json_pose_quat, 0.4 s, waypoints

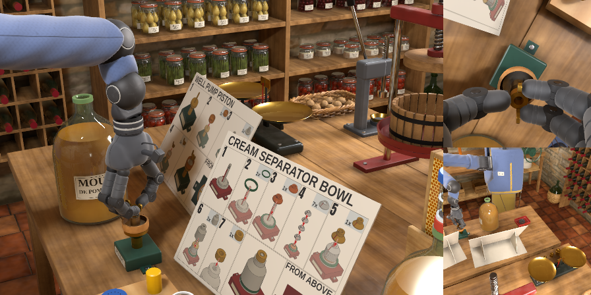R 715 -449 118, 0 0 -100, -75 -66 1, 10, tips 0 -19 158, 15 14 160, -15 14 160. Base. Camera 699 -1612 729, 16 91 -38, 98 -18 -2
{"arm": {"position": [0.715, -0.449, 0.118], "rotation": [0.003, 0.910, -0.414, -0.001], "gripper": 0.010, "thumb": [0.000, -0.019, 0.158], "index": [0.015, 0.014, 0.160], "middle": [-0.015, 0.014, 0.160]}, "base": [0.000, 0.000, 0.000]}

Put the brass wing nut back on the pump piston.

{"arm": {"position": [0.715, -0.449, 0.111], "rotation": [0.003, 0.889, -0.458, 0.003], "gripper": 0.000, "thumb": [0.000, -0.016, 0.157], "index": [0.015, 0.012, 0.159], "middle": [-0.015, 0.011, 0.159]}}
